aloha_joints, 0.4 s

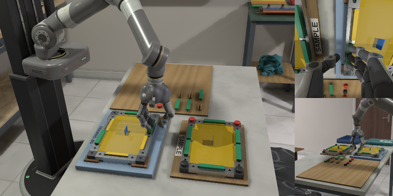R joints -20 56 -49 84 23 73 105, 670 -121 75, -3 -1 -100, -96 -28 3, 22, tips 0 -24 176, 30 21 178, 0 21 178, -30 21 178. Torso joints 735. Camera 1164 -1023 782, -43 75 -50, 88 48 -5
[-0.343, 0.977, -0.852, 1.465, 0.405, 1.278, 1.830, 0.14, 0.000, -0.024, 0.176, 0.030, 0.021, 0.178, 0.000, 0.021, 0.178, -0.030, 0.021, 0.178, 0.735]

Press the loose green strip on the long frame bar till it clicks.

[-0.362, 0.945, -0.860, 1.484, 0.400, 1.280, 1.832, 0.18, 0.000, -0.025, 0.176, 0.030, 0.026, 0.180, 0.000, 0.026, 0.180, -0.030, 0.026, 0.180, 0.734]
